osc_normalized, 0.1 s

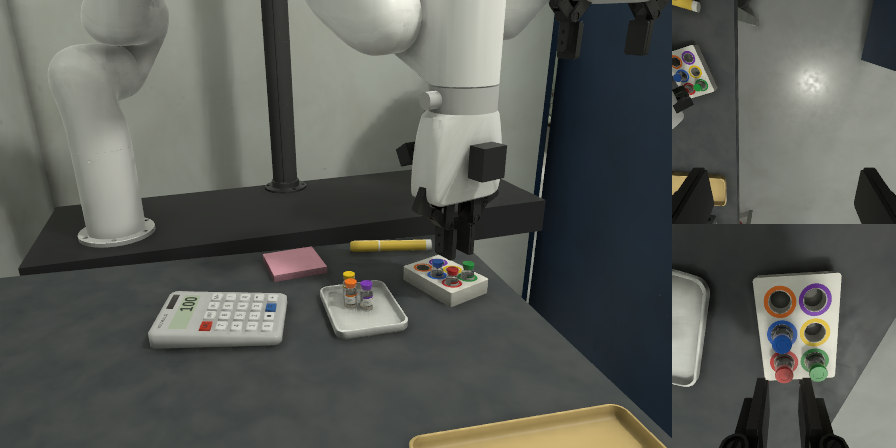R 462 102 836, 0 0 -100, -22 97 0, 20. L 447 292 1045, 0 0 -100, 0 100 0, 89. Camera 993 -195 1084, -90 25 -36, 28 96 -2

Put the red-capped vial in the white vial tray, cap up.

[-0.001, -0.002, -0.034, 0.000, 0.000, 0.000, 0.56, 0.000, 0.000, 0.000, 0.000, 0.000, 0.000, -1.00]
